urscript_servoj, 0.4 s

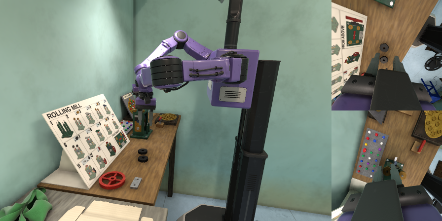R joints 126 7 37 93 94 71 -75, 538 -125 189, 17 -30 -94, -88 -48 0, 24. L joints 87 45 81 115 -67 -97 18, 431 129 152, 0 -1 -100, -99 -14 0, 40. Torso joints 817. Base. Camera 214 1000 452, 13 -96 -25, -99 -15 4
servoj([2.1918, 0.1200, 0.6512, 1.6251, 1.6368, 1.2420, -1.3017]) # right
rq_move(191) # right
servoj([1.5236, 0.7892, 1.4113, 2.0107, -1.1688, -1.6860, 0.3109]) # left
rq_move(146) # left
set_torso([0.817])
set_base([0.000, 0.000, 0.0000])

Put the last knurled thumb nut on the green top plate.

servoj([2.1708, 0.1141, 0.6457, 1.6224, 1.6258, 1.2245, -1.2799]) # right
rq_move(226) # right
set_base([0.000, 0.000, 0.0002])
